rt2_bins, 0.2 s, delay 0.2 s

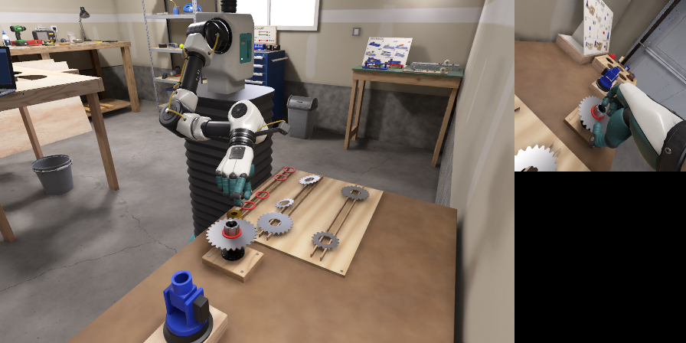R 452 -607 916, 16 -18 -97, 28 -93 22, 22, tips 16 21 106, 17 72 107, 6 44 73, -10 40 65, -21 39 58. Base. Camera 786 -1106 1300, -46 77 -44, 86 51 0

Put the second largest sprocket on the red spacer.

0 133 157 115 136 122 108 187 128 128 128 128 128 128 128 128 128 128 128 128 128 128 128 128 128 128
